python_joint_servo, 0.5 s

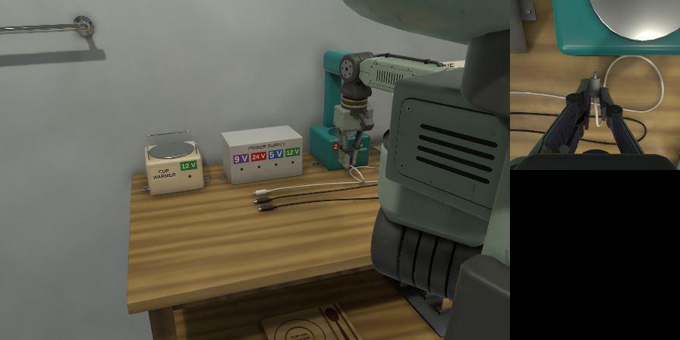R joints 72 100 -92 68 99 -87 13, 743 -396 57, 8 -3 -100, -30 -95 0, 12. Torso joints 568. Base. Camera 32 341 458, 78 -48 -39, -54 -84 -3
arm.servo_j([1.262, 1.741, -1.612, 1.188, 1.721, -1.516, 0.234])
arm.gripper.move(0.012)
torso.move(0.568)
base.move(0.000, 0.000, 0.000)

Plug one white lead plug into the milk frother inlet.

arm.servo_j([1.196, 1.732, -1.611, 1.075, 1.711, -1.528, 0.187])
arm.gripper.move(0.000)
